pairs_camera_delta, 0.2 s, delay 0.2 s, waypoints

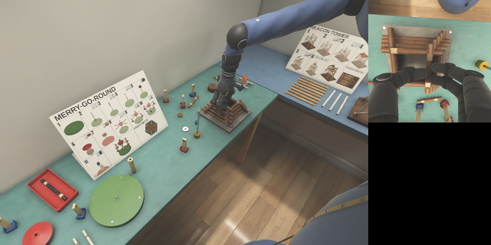R 193 -89 1047, -1 69 73, -69 52 -50, 8, tips 0 -17 159, 15 13 160, -15 13 160. Base. Camera 783, 1 -69 -72

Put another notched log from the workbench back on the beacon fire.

position x=+1 y=-15 z=-9 rotation rx=+0.0 ry=-0.5 rz=-0.7 grip=+24 thumb thumb_x=+0 thumb_y=-11 thumb_z=+0 index index_x=+0 index_y=+13 index_z=+0 middle middle_x=+0 middle_y=+13 middle_z=+0 | base forward=+0 left=-1 turn_left=+0.0
